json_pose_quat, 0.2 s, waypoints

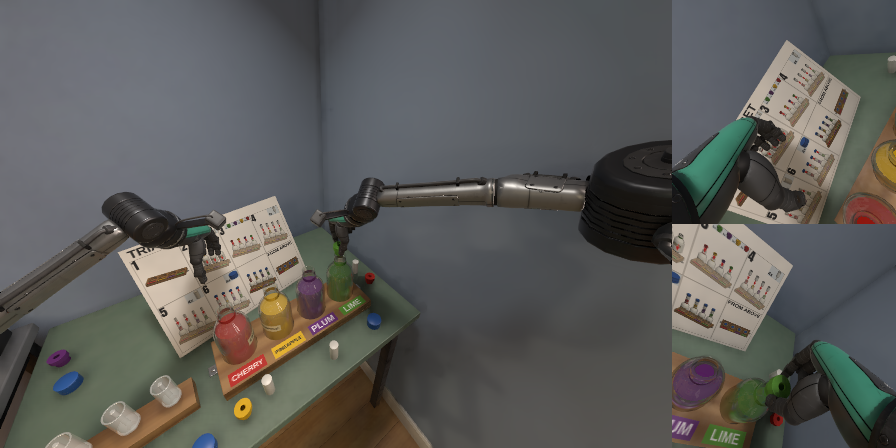R 603 -55 207, 4 -3 -100, 93 36 3, 15, tips 22 25 124, 15 65 125, 6 45 62, -10 43 56, -22 42 51. L 534 261 225, 1 0 -100, -100 -7 -1, 76, tips 15 -1 124, 20 -92 126, 4 -93 125, -13 -92 121, -28 -94 107. Base. Head -4 29. Camera 119 -7 594, 84 -7 -55, -7 -100 0
{"right": {"position": [0.603, -0.055, 0.207], "rotation": [0.026, 0.565, 0.825, -0.001], "gripper": 0.015, "thumb": [0.022, 0.025, 0.124], "index": [0.015, 0.065, 0.125], "middle": [0.006, 0.045, 0.062], "ring": [-0.010, 0.043, 0.056], "little": [-0.022, 0.042, 0.051]}, "left": {"position": [0.534, 0.261, 0.225], "rotation": [0.004, -0.733, 0.681, -0.004], "gripper": 0.076, "thumb": [0.015, -0.001, 0.124], "index": [0.020, -0.092, 0.126], "middle": [0.004, -0.093, 0.125], "ring": [-0.013, -0.092, 0.121], "little": [-0.028, -0.094, 0.107]}, "base": [0.000, 0.000, 0.000], "head": [-0.075, 0.514]}

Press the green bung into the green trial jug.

{"right": {"position": [0.603, -0.058, 0.203], "rotation": [0.042, 0.565, 0.824, -0.002], "gripper": 0.000, "thumb": [0.021, 0.054, 0.114], "index": [0.020, 0.039, 0.114], "little": [-0.021, 0.042, 0.051]}, "left": {"middle": [0.004, -0.092, 0.125]}}
